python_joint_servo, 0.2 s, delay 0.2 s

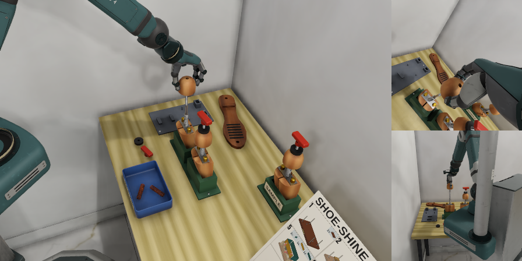R joints 28 24 113 6 0, 559 -244 1077, 0 0 -100, 88 -47 0, 48, tips 15 16 124, 21 79 125, 4 79 125. Torso joints 743. Base. Camera -187 -633 1687, 65 31 -69, 46 -89 4
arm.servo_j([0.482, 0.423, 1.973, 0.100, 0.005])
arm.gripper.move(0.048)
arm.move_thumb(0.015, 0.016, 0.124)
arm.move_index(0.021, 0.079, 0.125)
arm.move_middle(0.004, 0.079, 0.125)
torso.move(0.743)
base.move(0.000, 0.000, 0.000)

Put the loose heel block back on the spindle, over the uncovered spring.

arm.servo_j([0.481, 0.470, 1.981, 0.045, 0.005])
arm.gripper.move(0.033)
arm.move_thumb(0.016, 0.029, 0.122)
arm.move_index(0.020, 0.070, 0.124)
arm.move_middle(0.004, 0.074, 0.124)
